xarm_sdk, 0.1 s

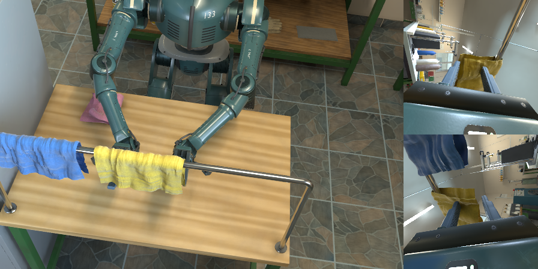R 784 -142 1079, 85 0 53, 53 0 -85, 50. L 773 41 1087, 85 -1 52, -52 1 85, 49. Base. Camera 1474 107 2210, -61 -1 -79, -11 99 7
right.set_servo_cartesian([783.5, -141.5, 1079.4, -57.8, 0.0, -90.3])
right.set_gripper_position(388)
left.set_servo_cartesian([772.8, 40.7, 1086.9, 58.5, 0.1, 89.0])
left.set_gripper_position(381)
base.move(0.0, 0.0, 0.0)

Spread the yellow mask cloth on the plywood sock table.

right.set_servo_cartesian([783.5, -140.5, 1079.5, -58.3, 0.0, -90.3])
right.set_gripper_position(334)
left.set_gripper_position(334)
base.move(0.0, 0.1, 0.0)
